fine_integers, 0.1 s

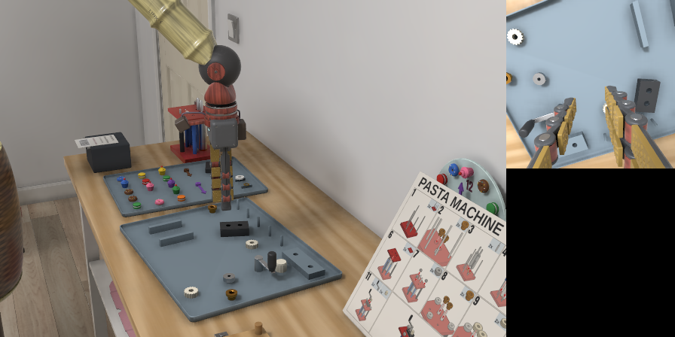R 511 -438 150, 1 1 -100, 42 91 1, 36. Base. Camera -209 -1566 745, 54 76 -37, 81 -58 -1
51076,-43806,15018,6761,30612,125,3575,0,0,0

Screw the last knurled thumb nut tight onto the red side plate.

48555,-48171,12809,4342,31080,15,3576,12,2,0
